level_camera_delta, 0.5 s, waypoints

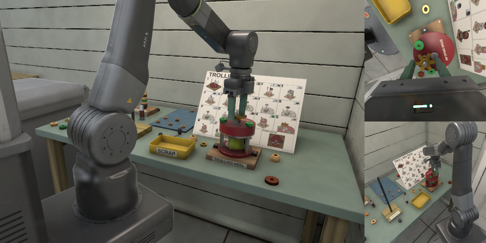R 186 249 795, 0 100 0, 69 0 72, 54. Base. Camera 417, 1 33 94, 100 -2 0

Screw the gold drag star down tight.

R500500499500631500491 B500500500
